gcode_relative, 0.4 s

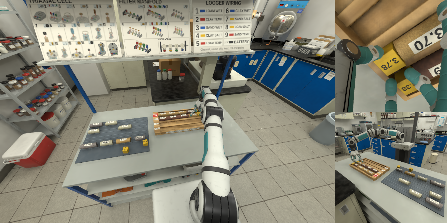R 751 -277 917, 0 0 -100, 100 -2 0, 43, tips 0 -31 147, 90 -29 145, 17 23 146, -17 23 147, -89 -29 145. Base. Camera 26 169 1664, 72 -14 -68, -18 -98 0

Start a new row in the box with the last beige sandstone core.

G91 G1 X-21.8 Y44.7 Z39.6 A-0.1 B-0.5 C0.0 S52.2
M100 (thumb) 0.0 -1.6 -0.1
M100 (index) 14.9 -4.8 -10.5
M100 (middle) 1.6 2.5 0.0
M100 (ring) -1.7 1.5 0.0
M100 (little) -16.2 -5.5 -11.2
